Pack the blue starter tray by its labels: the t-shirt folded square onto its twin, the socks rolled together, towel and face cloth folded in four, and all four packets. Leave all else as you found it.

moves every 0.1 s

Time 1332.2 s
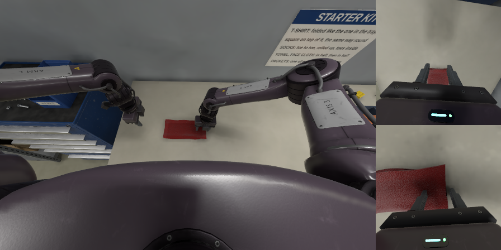C563 R518678333495600500600505498057e574560311 L437640328500600508502492600044e381541285 E500563

R501501499
hold
R501501499
R501501499
R500501499500500500495
R499501499
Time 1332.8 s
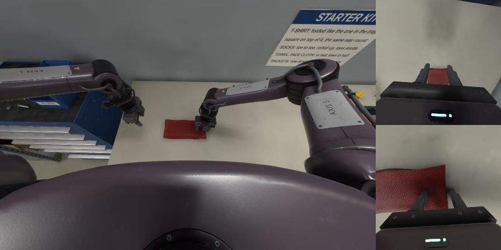C563 R518678333495600500600505498057e574560311 L437640328500600508502492600044e381541285 E500563

R498501499500500500489
R498501499
R497501499500500500484
R498501498500500499500
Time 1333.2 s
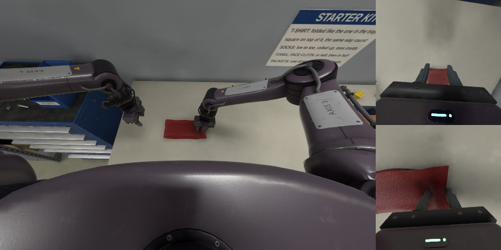C563 R517678333495600500600505498041e574560312 L437640328500600508502492600044e381541285 E500563

R498501498500500499493
R498502499
R499502499500500500494
R498501498
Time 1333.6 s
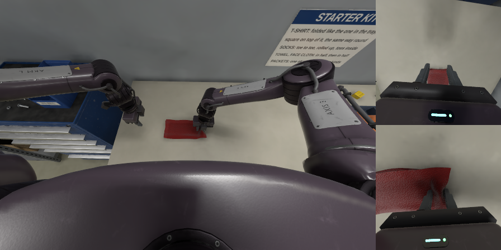C563 R516678333495600500600505498029e573560312 L437640328500600508502492600044e381541285 E500563

R498502498500500499494
R497502498
R498501498500500500495
R497502499
